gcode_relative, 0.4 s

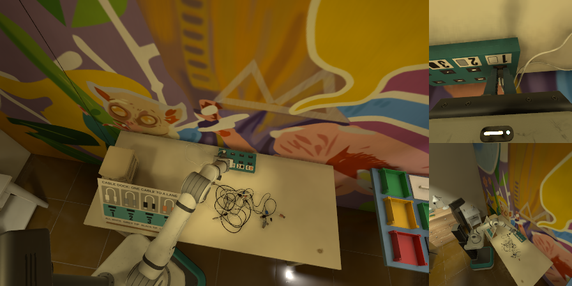R 778 143 797, 49 27 -83, -49 87 0, 10. Base. Camera 173 -166 2194, 41 26 -87, 62 -78 6

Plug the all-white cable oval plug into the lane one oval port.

G91 G1 X0.7 Y-1.2 Z-3.4 A0.0 B0.0 C0.0 S0.2
